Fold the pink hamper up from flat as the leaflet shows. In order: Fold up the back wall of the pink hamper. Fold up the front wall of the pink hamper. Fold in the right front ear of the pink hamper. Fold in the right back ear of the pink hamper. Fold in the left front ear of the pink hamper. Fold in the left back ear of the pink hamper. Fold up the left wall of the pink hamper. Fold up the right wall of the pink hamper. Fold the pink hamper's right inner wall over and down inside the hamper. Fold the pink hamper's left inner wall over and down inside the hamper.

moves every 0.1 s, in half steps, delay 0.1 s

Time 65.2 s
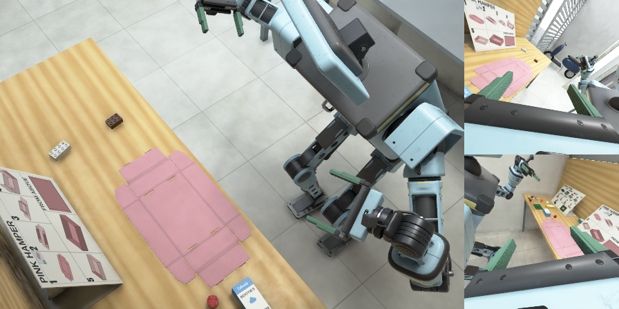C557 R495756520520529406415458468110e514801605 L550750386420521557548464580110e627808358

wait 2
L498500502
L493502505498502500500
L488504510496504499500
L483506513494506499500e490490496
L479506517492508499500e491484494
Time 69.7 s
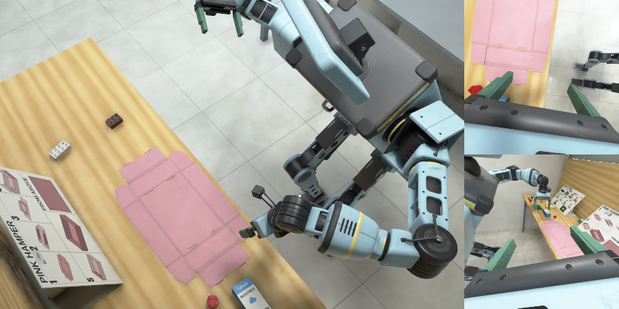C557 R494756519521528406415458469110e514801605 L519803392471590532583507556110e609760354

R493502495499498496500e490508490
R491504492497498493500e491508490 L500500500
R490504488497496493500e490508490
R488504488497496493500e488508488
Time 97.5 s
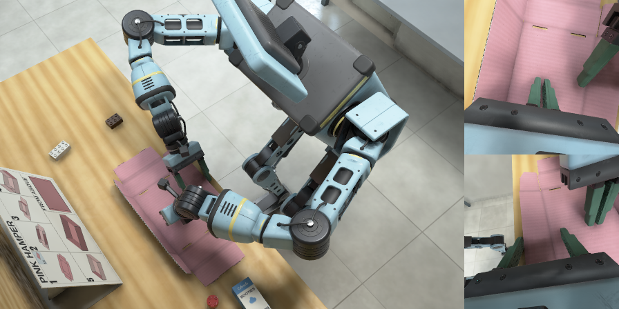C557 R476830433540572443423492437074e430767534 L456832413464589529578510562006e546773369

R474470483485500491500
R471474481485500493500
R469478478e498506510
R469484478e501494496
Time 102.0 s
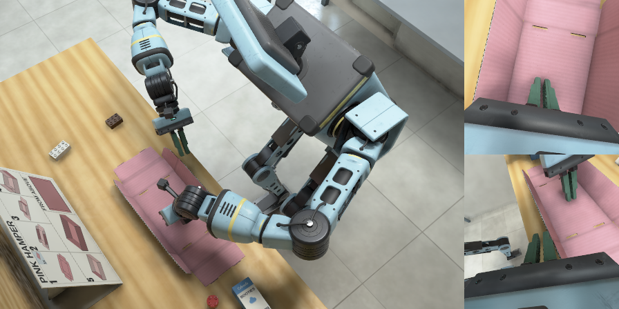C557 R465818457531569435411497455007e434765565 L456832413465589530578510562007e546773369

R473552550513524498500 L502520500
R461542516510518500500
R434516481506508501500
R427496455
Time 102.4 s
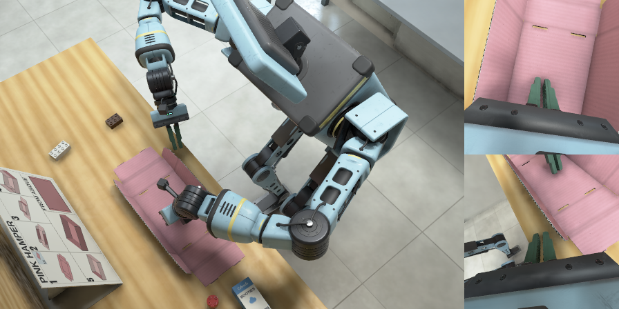C557 R457827465521574436405500468007e438768576 L456832413465589530578510562007e546773369

R443486440e478482439
R469484434
R493488436
R509496445500502500500
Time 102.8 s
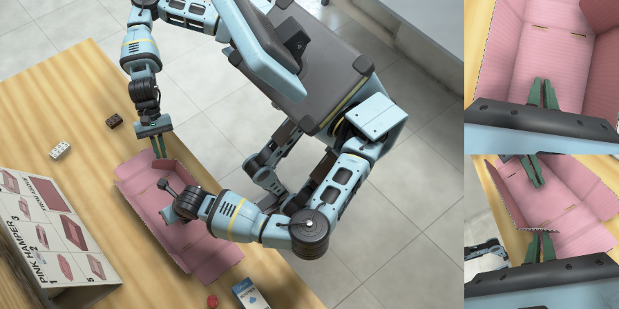C557 R448824452522574437405500468007e434765564 L456832413465589530578510562007e546772369

R520502453
R529508462
R535512472
R530512481
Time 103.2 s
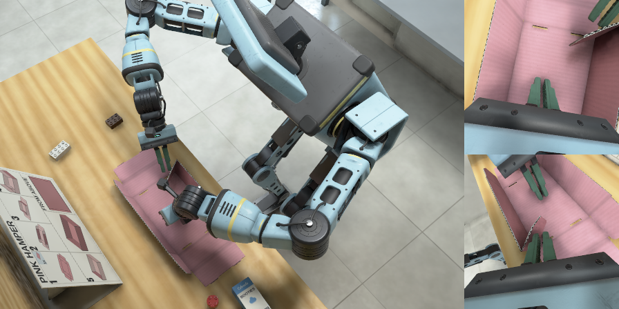C557 R453824443521574437405500469007e431763553 L456832413465589530578510562007e546772369

R516508491
hold
hold
hold
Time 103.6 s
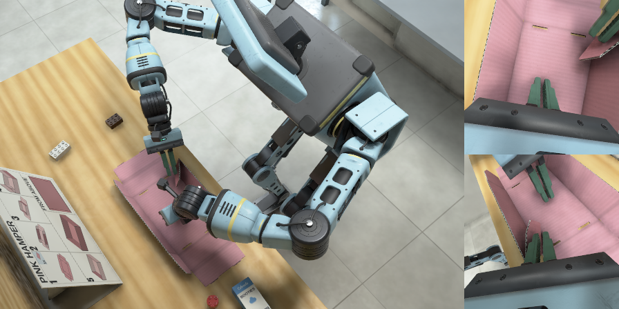C557 R456825441521574436405500469007e431762550 L456832413465589530578510562007e546772369

R498502500
hold
R498502500
hold
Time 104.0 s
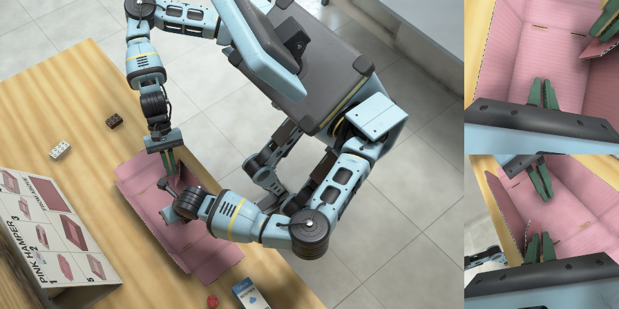C557 R456825441521574436405500469007e431762550 L456832413465589530578510562007e546772369

R489498504
R466490519500502500500e505494529
R444478529500506500500
R435468534500508500500
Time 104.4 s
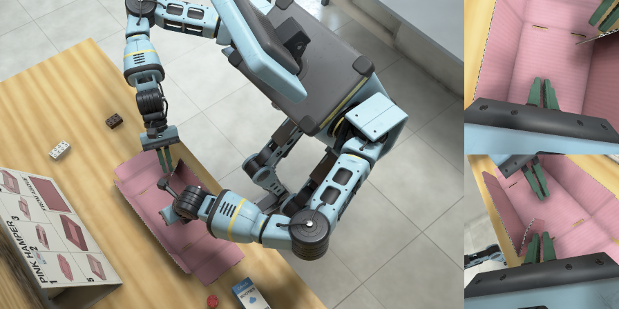C557 R451824444520574436405500470007e431762552 L456832413465589530578510562007e546772369

R430468516500506500500
R420476482500506500500
R411484452500506500500
R409490438502506500500e488500437
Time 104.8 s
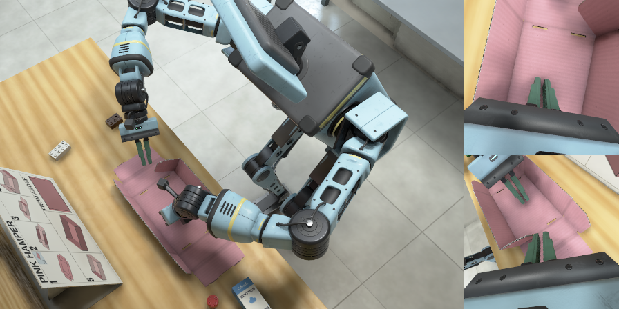C557 R435817445517574435403500475007e432763558 L456832413465589529578510562007e546773369

R410494436500508500500e490500429
R412496434500508500500
R414506434500508500500
R420520436500508502500
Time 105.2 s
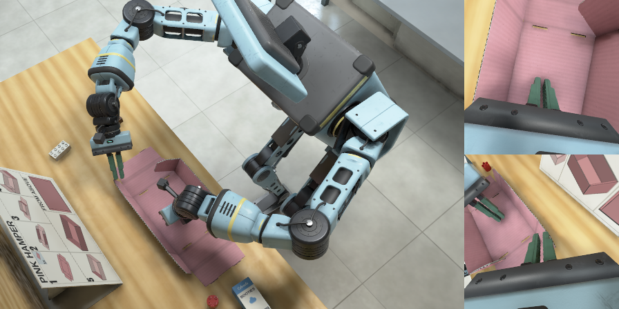C557 R417816431515574435402501479007e430764543 L456832413465589530578510562007e546772369

R434536448500508502500
R462554471500506502500
R492554499500506502500
R518532525
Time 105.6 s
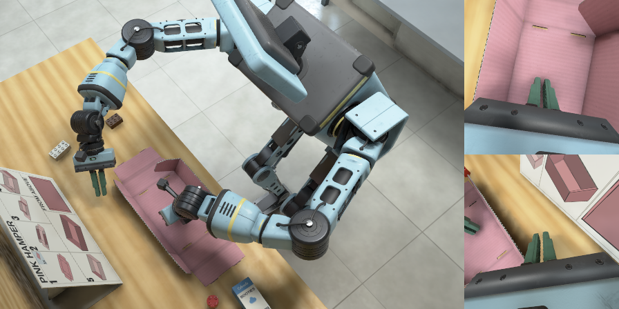C557 R406824422511574434401501483007e430771529 L456832413465589530578510562007e546772369

R531506542
R535498547
R541498544e501474553
R557492536e503470543
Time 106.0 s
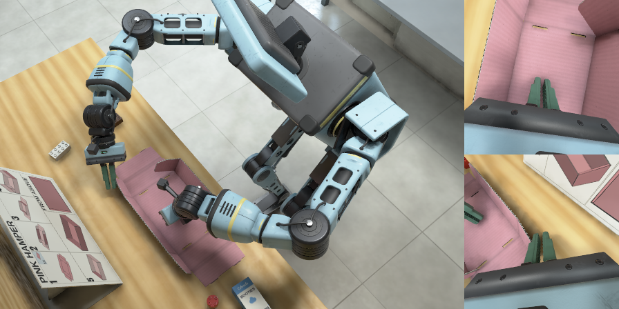C557 R412826431510574434401499485007e429770539 L456832413465589530578510562007e546772369

R568488520
R567490497500500498500
R561496474
R550502456
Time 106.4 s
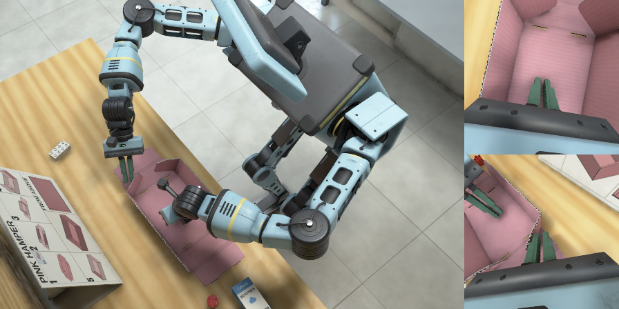C557 R426824434510574434401500486007e430764545 L456832413465589530578510562007e546772369

R535506447
R518510452
R508512465
hold
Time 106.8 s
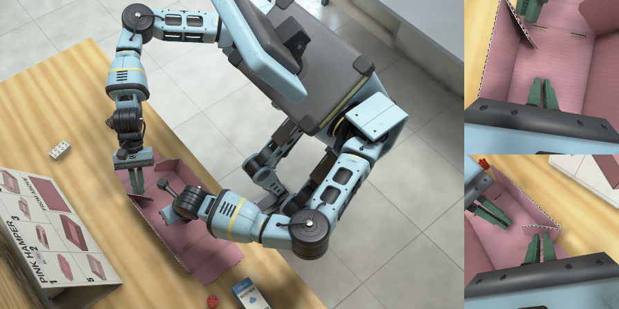C557 R433825424510574434401500485007e430762536 L456832413465589530578510562007e546772369

R501504494
hold
hold
R516502503501486504500 L502510500
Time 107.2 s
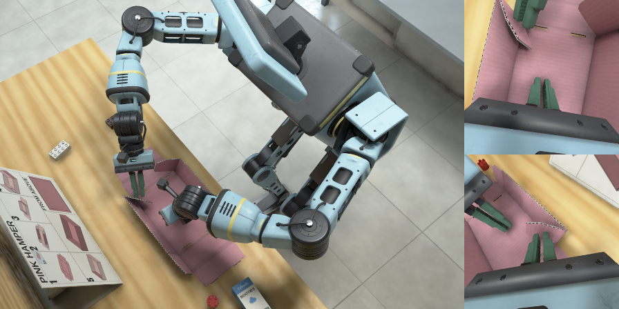C557 R433825423510574434401500485007e430762533 L456832413465589530578510562007e546772369

R535502506503474507500e500500498 L506496501e496502501
R550502505505470509500 L523478496504496501500e527484484
R559502498505468509500 L544458489508490503500e554476471
R560506484505468509500 L566450481509486506500e580478461
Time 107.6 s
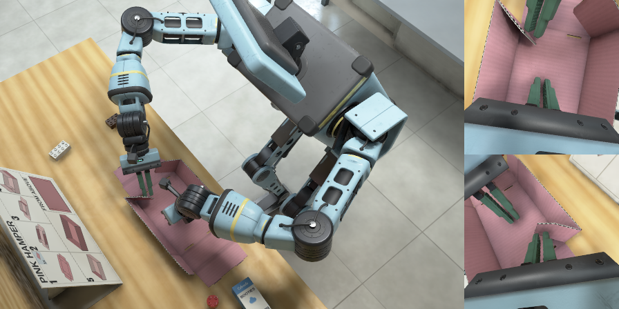C557 R441826424517577438405495468007e430762533 L459829413465589530576508564007e548771368

R554512469505468509500 L581456475511486506500e596480460
R547520461505470509500 L589466469511488506500e606490463
R541522460505472509500 L589472465509488506500
R532518467503476507500 L592476463509488506500
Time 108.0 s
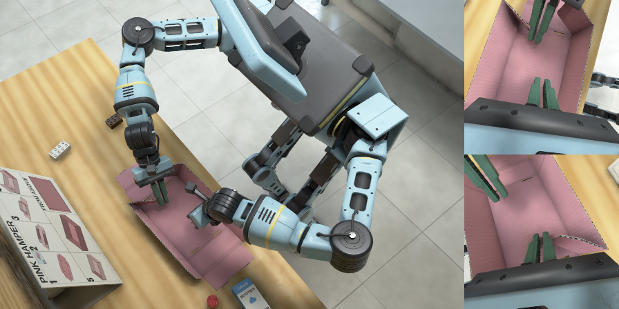C557 R452829417526580446416491446007e431764524 L476820407458584533569507572007e567767360

R522518475503482505500 L593478467510488504500
R511514486 L594482482510488504500
R503516496500498500500 L593490500509488506500
R500516502 L583512524511488506500
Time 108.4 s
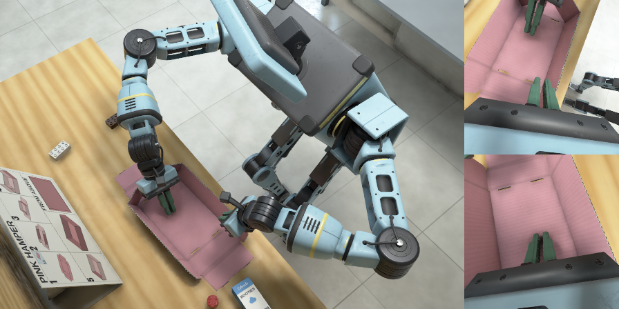C557 R457832412529582450423490438007e433767515 L497816401451580534562505579007e593769357

R500518502 L566534540511488506500
L536552528510488504500e539520507
L507554505510488504500e518518503
L473532469e492506497
